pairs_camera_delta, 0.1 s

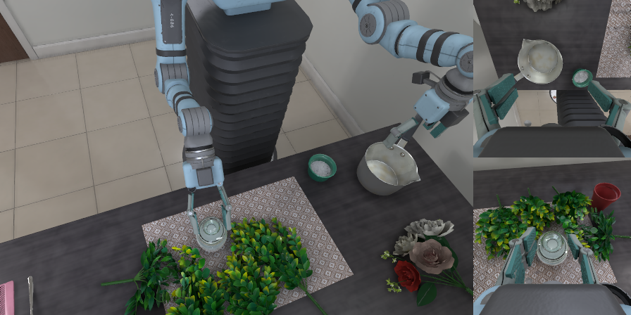R -58 149 659, 13 98 16, -97 16 -18, 58. L 410 -46 689, -6 54 84, -93 27 -24, 120. Camera 1511, 6 -54 -84

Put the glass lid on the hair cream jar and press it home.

R: position x=+0 y=-3 z=-1 grip=+8 | L: position x=+0 y=-2 z=+0 rotation rx=-0.1 ry=+0.0 rz=+0.0
